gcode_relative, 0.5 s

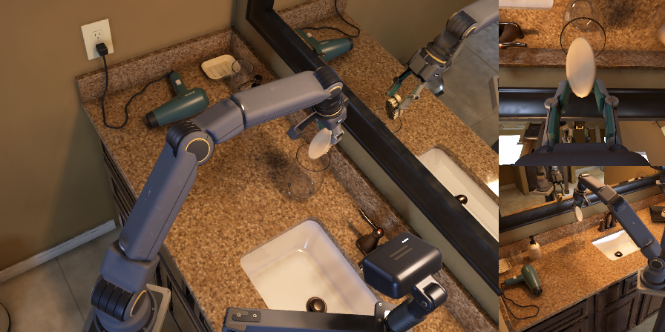R 595 -349 278, 28 -25 -93, 65 76 0, 39. Camera -133 -196 1103, 57 1 -82, 20 -97 12

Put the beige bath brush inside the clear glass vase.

G91 G1 X-2.6 Y7.4 Z-64.5 A0.9 B0.7 C0.0 S29.9
